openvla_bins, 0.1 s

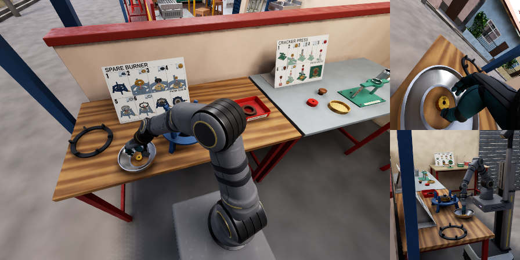R -265 110 680, 0 64 77, -99 -10 8, 40, tips 13 13 104, 18 65 105, 3 66 105. Base. Camera 1456, 0 -64 -77

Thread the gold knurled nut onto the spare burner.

128 132 132 128 127 126 127 128 128 128 128 128 128 128 128 128 128 128 128
